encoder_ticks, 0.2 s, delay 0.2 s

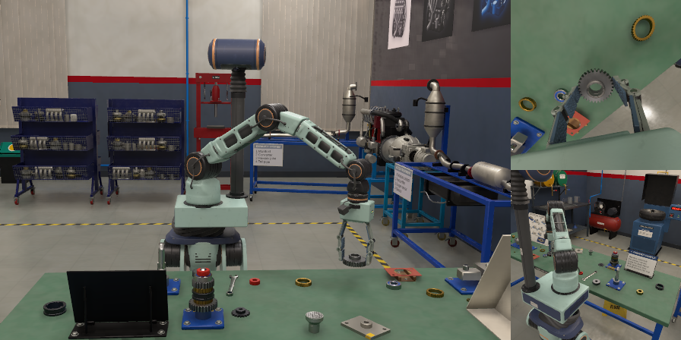R joints -50 52 2 69 -2 59 85, 425 483 92, 0 0 -100, -54 -84 0, 75. Torso joints 391. Base. Camera 2015 1 628, -98 10 -16, 10 100 2
1484,2639,2071,2830,2026,2722,3012,75,391,0,0,2048

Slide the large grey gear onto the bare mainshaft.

1536,2489,2070,2972,2031,2729,2957,65,391,0,0,2048
